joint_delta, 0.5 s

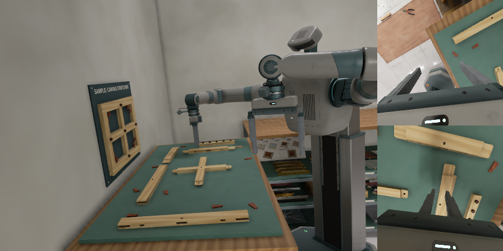R joints 78 81 -75 116 90 -93 67, 466 -494 921, 0 0 -100, -54 -84 -1, 33. L joints 111 48 -99 97 -75 95 -95, 608 309 1056, 0 0 -100, 60 -80 0, 128. Torso joints 656. Base. Camera 1216 934 1314, -44 -88 -17, -88 46 -12

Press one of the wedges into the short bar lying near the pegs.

R552294494233467453331500 L500501500502500499501500 T501 B500500500
